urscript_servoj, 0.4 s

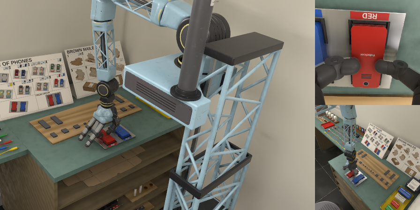R joints -2 78 -3 110 -19 -8 -68, 533 -8 28, 0 0 -100, 3 100 0, 21, tips 0 -23 155, 30 123 159, 0 21 158, -30 123 159. Torso joints 848. Camera -554 894 1022, 57 -67 -49, -70 -70 13
servoj([-0.0405, 1.3698, -0.0531, 1.9151, -0.3298, -0.1466, -1.1872])
rq_move(220)
set_thumb([0.000, -0.023, 0.155])
set_index([0.030, 0.123, 0.159])
set_middle([0.000, 0.021, 0.158])
set_ring([-0.030, 0.123, 0.159])
set_torso([0.848])

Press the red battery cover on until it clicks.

servoj([-0.0352, 1.3375, -0.0487, 1.9443, -0.3368, -0.1434, -1.1864])
rq_move(203)
set_thumb([0.000, -0.031, 0.162])
set_middle([0.000, 0.030, 0.165])
set_ring([-0.030, 0.122, 0.159])
